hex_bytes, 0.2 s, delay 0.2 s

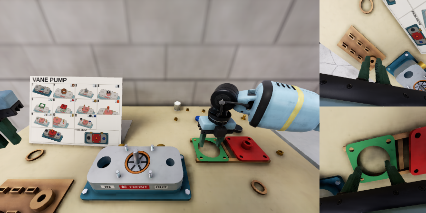R 202 362 319, 1 100 1, 100 -1 1, 56. L -386 224 206, 0 100 1, 87 0 50, 14. Base. Camera 409, 0 51 86, 100 0 0

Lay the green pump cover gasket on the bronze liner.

7FE80885C8008008007DA800800800800800800DFC800800800
